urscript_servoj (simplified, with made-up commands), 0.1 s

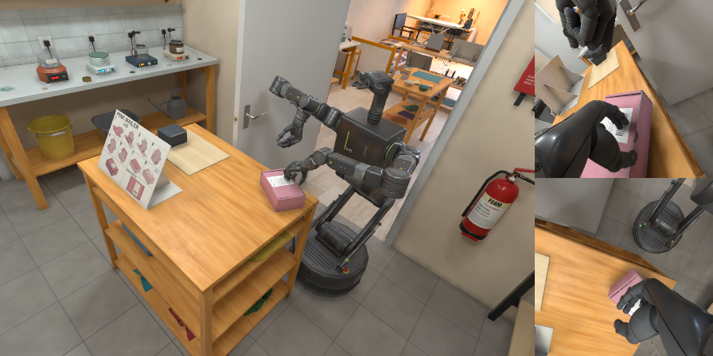R joints 128 54 -92 128 95 -92 -96, 426 -218 1078, 87 -13 -47, -45 11 -88, 16, tips 15 31 124, 23 62 125, 6 62 125, -10 40 66, -21 40 60. L joints 106 21 -98 104 89 -46 14, 427 -82 937, 1 -2 -100, -31 95 -2, 45, tips 15 -16 125, 23 -77 126, 6 -76 125, -10 -40 66, -21 -39 60. Torso joints 232. Base. Camera 1343 647 1807, -56 -56 -60, -76 64 11
right: servoj([2.2287, 0.9356, -1.6100, 2.2403, 1.6529, -1.6069, -1.6670])
right: rq_move(213)
right: set_thumb([0.015, 0.031, 0.124])
right: set_index([0.023, 0.062, 0.125])
right: set_middle([0.006, 0.062, 0.125])
right: set_ring([-0.010, 0.040, 0.066])
right: set_little([-0.021, 0.040, 0.060])
left: servoj([1.8467, 0.3670, -1.7072, 1.8214, 1.5600, -0.8082, 0.2431])
left: rq_move(134)
left: set_thumb([0.015, -0.016, 0.125])
left: set_index([0.023, -0.077, 0.126])
left: set_middle([0.006, -0.076, 0.125])
left: set_ring([-0.010, -0.040, 0.066])
left: set_little([-0.021, -0.039, 0.060])
set_torso([0.232])
set_base([0.000, 0.000, 0.0000])

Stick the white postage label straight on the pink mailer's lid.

right: servoj([2.2297, 0.9356, -1.6094, 2.2400, 1.6539, -1.6075, -1.6672])
right: rq_move(212)
right: set_index([0.024, 0.062, 0.126])
right: set_ring([-0.010, 0.040, 0.065])
left: servoj([1.8674, 0.3608, -1.6866, 1.8088, 1.6042, -0.8493, 0.2263])
left: rq_move(128)
left: set_thumb([0.015, -0.016, 0.124])
left: set_index([0.023, -0.078, 0.126])
left: set_middle([0.007, -0.079, 0.127])
left: set_ring([-0.010, -0.040, 0.067])
left: set_little([-0.021, -0.039, 0.059])
set_base([0.000, 0.000, -0.0002])
